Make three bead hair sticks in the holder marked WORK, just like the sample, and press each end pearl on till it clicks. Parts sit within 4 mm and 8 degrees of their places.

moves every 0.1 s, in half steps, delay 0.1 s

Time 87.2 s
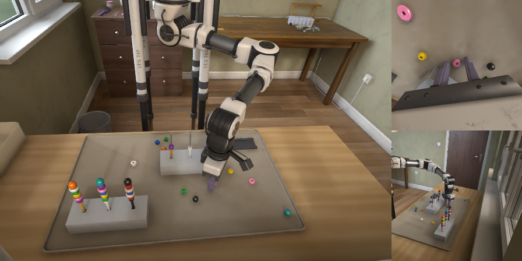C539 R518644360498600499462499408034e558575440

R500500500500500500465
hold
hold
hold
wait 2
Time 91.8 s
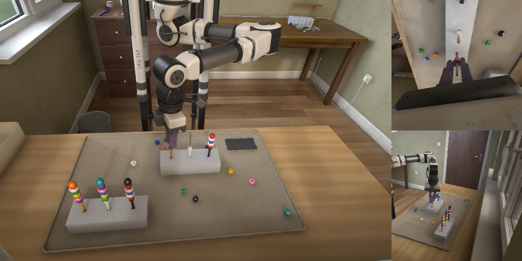C539 R485620377499600499543500410018e554557434

hold
hold
hold
hold
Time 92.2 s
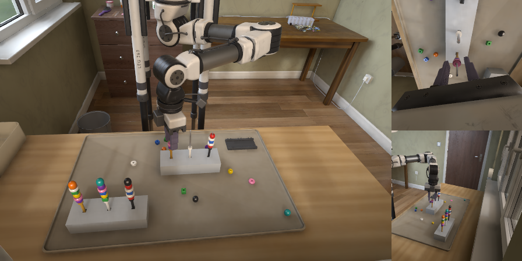C539 R485620377499600499543500410035e554557434

hold
hold
R486494492500500500497
R468488484
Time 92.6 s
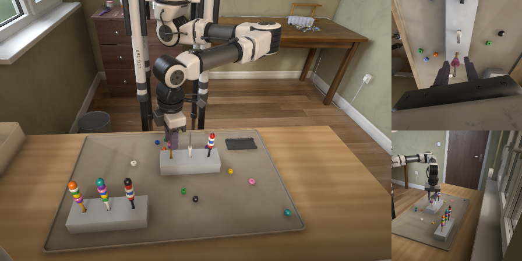C539 R484620376499600500543500410035e554557434

R448492471e465492452
R434502461500498500500e453494439
R431522453e445508433
R433540451500498500500e443520435
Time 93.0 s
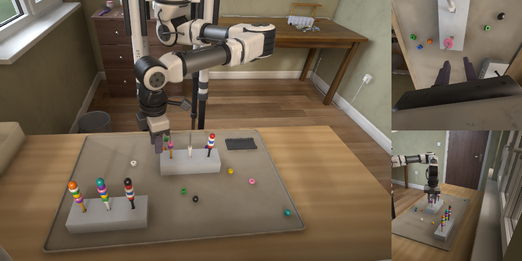C539 R473619369499600500544501410032e547556424

R435550451500498500500e441526439
R439550453498496500500
R448546461
R460542470
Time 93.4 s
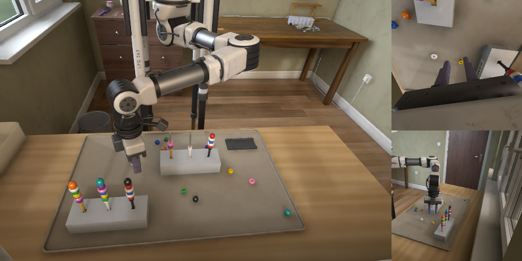C539 R459630359499600500545501411032e534561411

R474532480
R486524490
R496512498
hold
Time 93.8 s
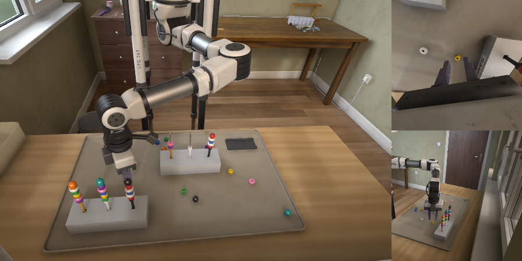C539 R454636355499600500546501411032e528566406

hold
hold
R500516498
R498532496e494512496
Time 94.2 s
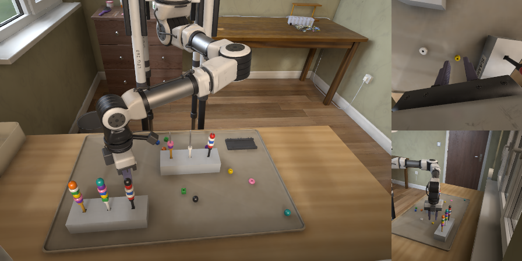C539 R454637355498600500546500411032e528567406

R498536498e494510494
R500530498
R500520500
hold
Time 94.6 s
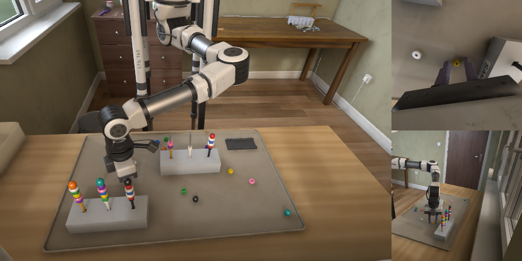C539 R454643355499600500546501411032e527569405

R500502500
R500500500500500500468
hold
hold
hold
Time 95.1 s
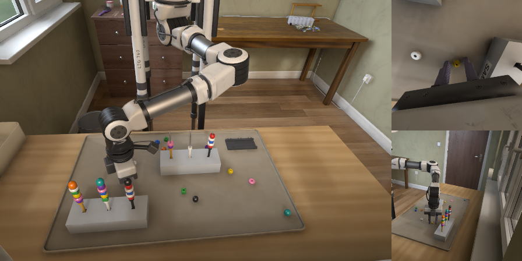C539 R454644355498600500546501411025e527570405

hold
hold
R500498500
R504482504
R510464506500496500500
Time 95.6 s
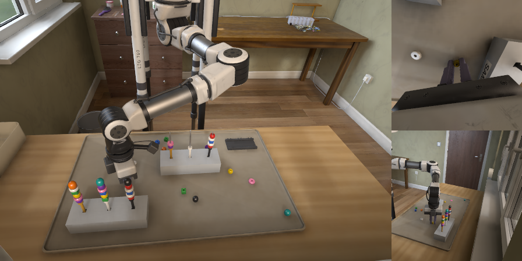C539 R454644355498600500546501411014e527570405

R516456510500486500500
R524456514502474500500
R528454520502468500500
R534452524500466500500e532466526
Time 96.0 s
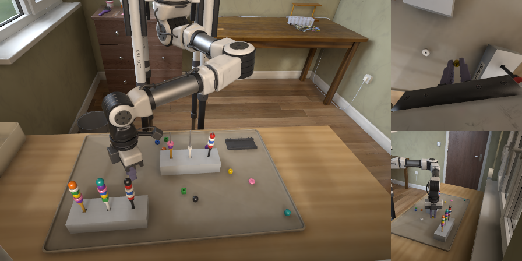C539 R458634358498600500557501418014e531566408

R536450524500464500500e532464528
R536452526500464500500e534466532
R536452526500464500500
R538452526502464500500
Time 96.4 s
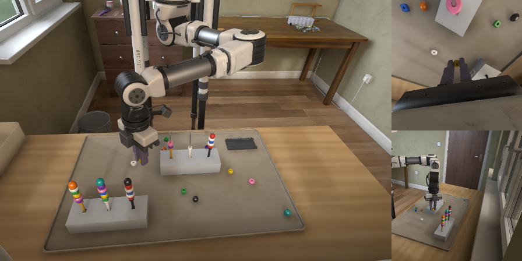C539 R466624363499600499577501436014e538559414

R538450524502464500500
R538452524500464500500
R538452526500464500500
R536450524500464500500e524468538
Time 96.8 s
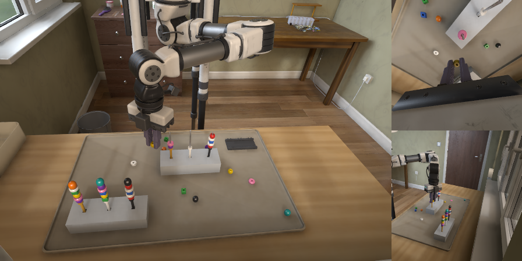C539 R473614368499600499590501456014e545553422

R534452524502464500500e520464538
R534458522502464500500e518470536
R528468518500468500500e516476532
R520478514500476500500
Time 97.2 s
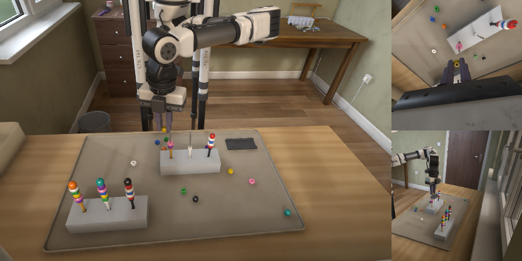C539 R480604374499600499598501483014e550546431

R516486512502486500500
R514492508502492500500
R508498504
hold
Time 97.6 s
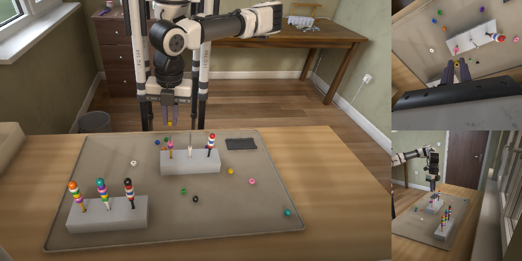C539 R485600376499600500600501496014e552544435

hold
R500500500
R500502502
R498514504
R494526508
R496532506
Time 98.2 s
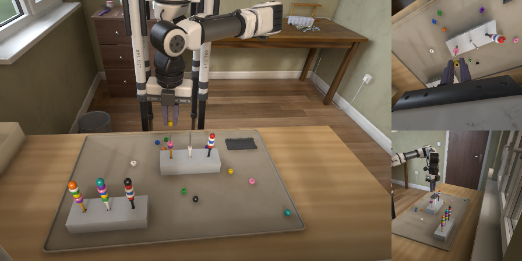C539 R484602377499600500600501496014e552544436

R498530502
R500524500
R500522500
R500524498e502504500
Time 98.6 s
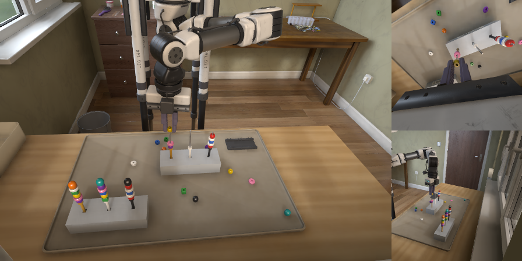C539 R484608378499600500600501496014e553548435

R502528496
R502530496
R502530496
R502524496
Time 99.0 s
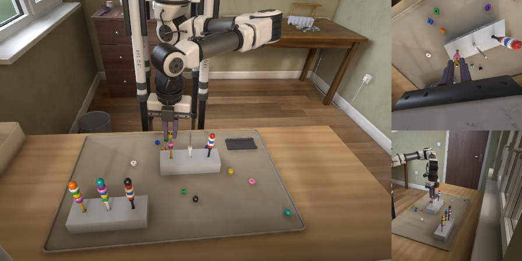C539 R484613377499600500600501496014e553550434

R500516498
R500510500
R500506500500500500518
hold
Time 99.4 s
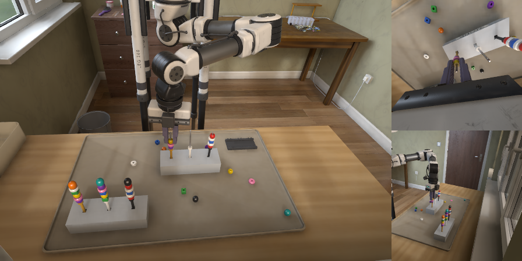C539 R484618377499600500600501496014e553552434

hold
hold
hold
hold
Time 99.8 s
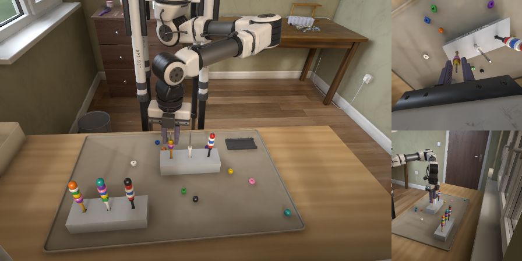C539 R484618377499600500600501496030e553552434

hold
hold
R500492482
R502488460
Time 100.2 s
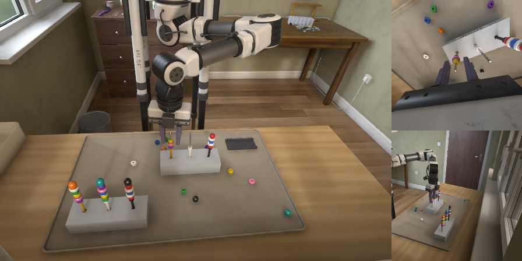C539 R484618377499600500600501496032e553552434

R513502440500494500500e482502474
R525524426500490500500e482512472
R535546426498486500500e486528474
R539564436498484500493e490538478
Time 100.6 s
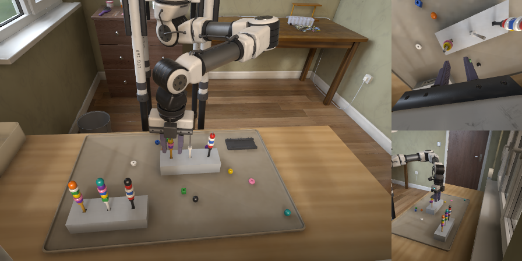C539 R486618367499600500600501499032e550553428

R537566448500484500500e492534484
R528558458498486500500
R518544474498492498500
R508530488
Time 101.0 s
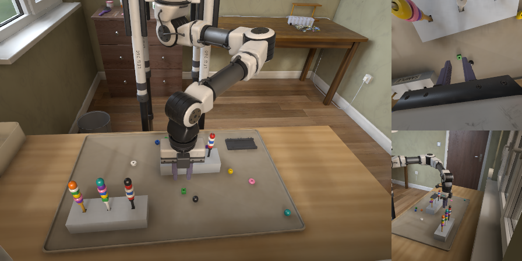C539 R494632353498600500599502511025e548561424

R504516496
hold
hold
hold
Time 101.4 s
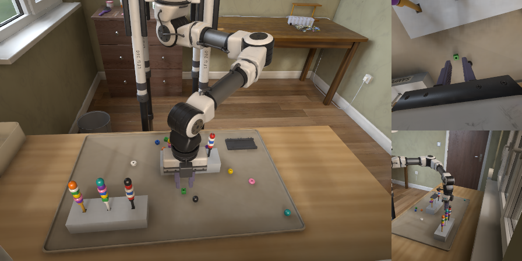C539 R496636351499600500599501512025e547563423

R498516498
R498532496500502500500
R498536498
R500530500
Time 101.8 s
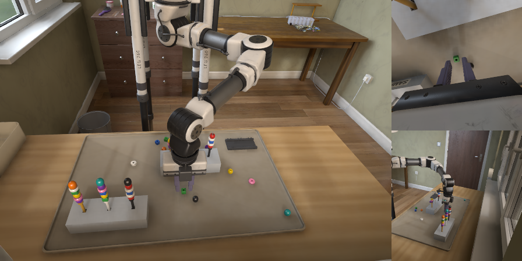C539 R495640351499600500599501512025e547565423

R500518500
R500510500
hold
hold
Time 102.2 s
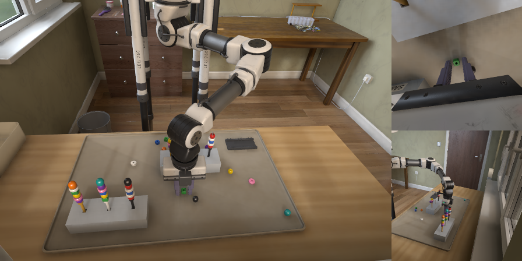C539 R495644351499600500599501511025e547568422

R500500500500502500475
hold
hold
hold
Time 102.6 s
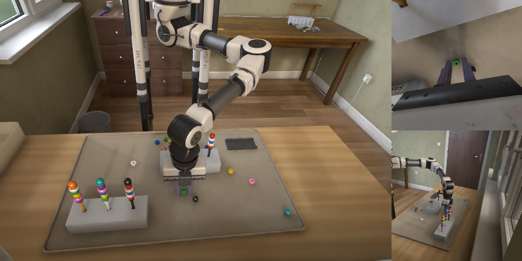C539 R495645351499600500599501510024e547568422

hold
hold
R500496500
R500482500
R500462500e502472504
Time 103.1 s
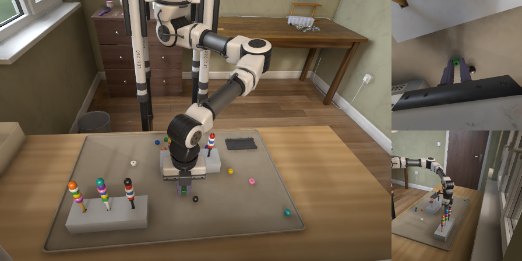C539 R495644351499600500599501510014e547568422

R500438502e502464504
R498420504500498500500e504458508
R494412516e508452516
R486412530e508454518
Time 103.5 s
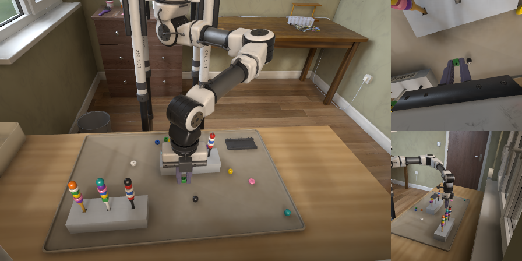C539 R495632351499600499599501511014e547561423

R479416546e510452524
R475422556502498500500e512452528
R473430562e512458530
R473436564e510464528
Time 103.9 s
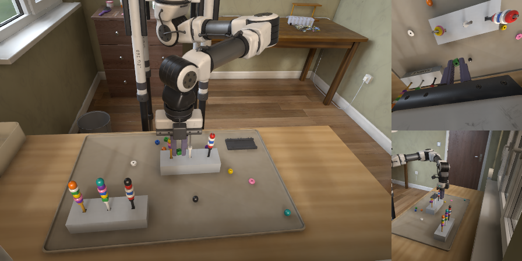C539 R491612362499600499599501512013e549550429

R473448558e508468526
R477458548500498502500
R486476534
R490492522
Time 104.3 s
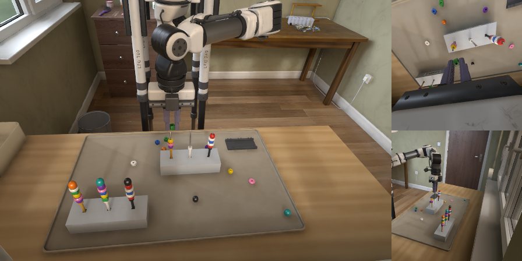C539 R486602373499600499599501512013e551543435

R494500510502500500500
hold
R500500500
hold
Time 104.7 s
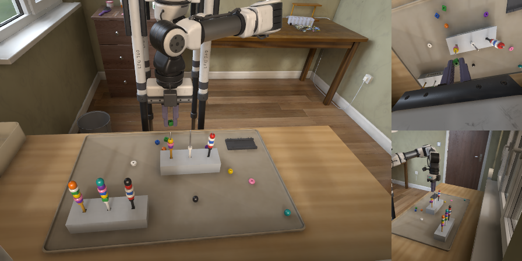C539 R485601376499600500599501513013e552543435

R500500500500502500500
R500502500500510500500
R498502502500518500500
R498502504500522500500
R498502504500522500500
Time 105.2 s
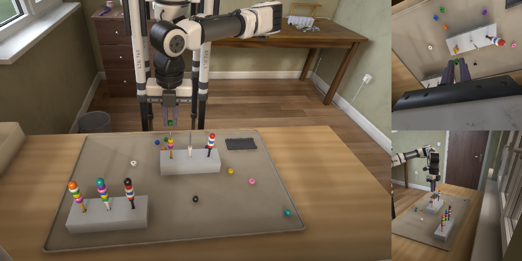C539 R484601376499600500600501504013e552544435

R498502502500522500500
R498502502500522500500e500500500
R498504504500522500500
R498504504500520500500
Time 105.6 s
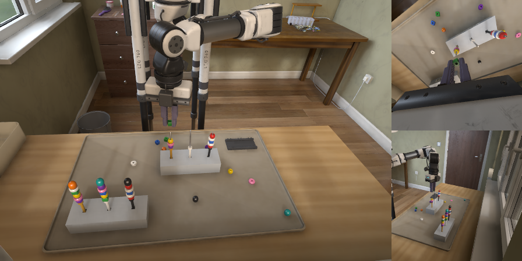C539 R484601377499600500599501487013e552545435

R500512502500514500500
R500520500
R500526500
R500528500
